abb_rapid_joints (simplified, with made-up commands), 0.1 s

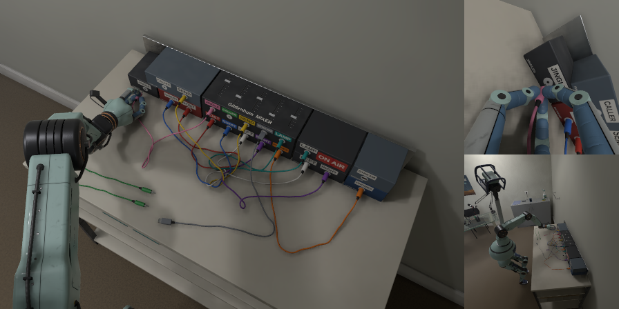R joints -38 68 74 45 -48 32, 648 392 25, 93 9 -36, 26 -84 47, 6, tips 0 -11 145, 9 4 144, -10 7 145. Torso joints 234. Base. Camera 63 -262 1046, 46 24 -86, 48 -88 2
MoveAbsJ [-37.6,68.1,73.6,44.7,-48.1,32.3], v10, fine, tool0;
g_MoveTo 5.9;
Set_thumb [0.0,-11.3,144.7];
Set_index [8.9,4.4,144.4];
Set_middle [-9.6,6.8,145.2];
Set_torso [234.2];
Set_base [0.0,0.0,0.0];

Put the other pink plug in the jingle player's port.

MoveAbsJ [-38.4,70.3,70.2,48.7,-50.5,29.9], v200, fine, tool0;
g_MoveTo 6.7;
Set_thumb [0.0,5.2,135.3];
Set_index [-12.4,-6.7,129.1];
Set_middle [12.6,-7.3,129.0];
Set_base [0.1,0.0,0.0];
